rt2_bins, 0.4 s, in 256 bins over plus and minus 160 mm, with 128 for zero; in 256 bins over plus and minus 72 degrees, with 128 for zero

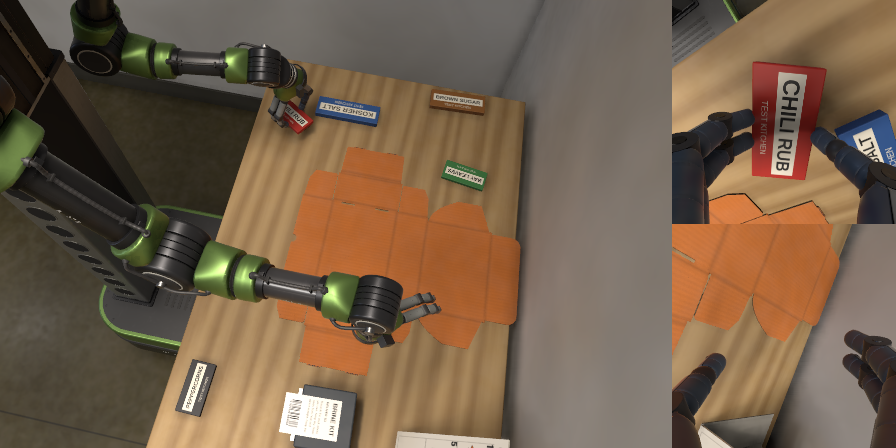R 704 -204 177, 53 37 -77, 63 44 64, 106, tips 0 -62 145, 12 61 146, -12 61 146. L 342 312 55, 0 -1 -100, 57 82 -1, 48, tips 0 32 144, 12 -33 146, -12 -33 146. Base. Camera 599 -506 1200, -6 42 -91, 98 20 2

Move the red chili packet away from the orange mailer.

0 128 128 128 128 128 128 41 128 128 128 128 128 128 128 128 128 126 211 127 128 128 167 186 128 128 128 128 128 128 128 128 128 128 128 128
